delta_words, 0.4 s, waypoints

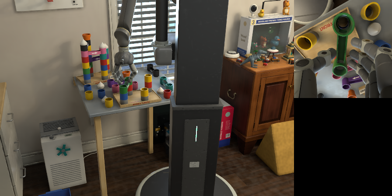R -139 666 1693, -1 100 0, -99 -1 15, 30, tips 0 -27 175, 30 26 178, 0 25 178, -30 25 178. Base. Camera 1526, -1 42 91, 100 1 0

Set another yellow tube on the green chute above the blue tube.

R left 64 up 38 near 36 ccw 21 open 28t500486500i500513500m500514500r500514500 B500500500
